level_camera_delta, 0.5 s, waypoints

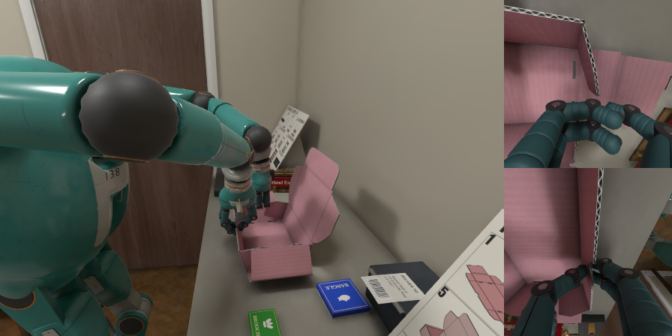R -47 379 604, -5 95 30, -98 0 -19, 0, tips 0 -7 144, 12 6 146, -12 6 146. L 21 387 715, 3 98 18, -17 -17 97, 0, tips 0 31 129, 12 21 97, -12 22 93. Base. Camera 425, -1 33 94, 100 2 0

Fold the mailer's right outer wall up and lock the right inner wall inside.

R497506498499500501500t500524486i500476486m500475485 L480480493466501510500t500500500i500500500m500499501 B500500500
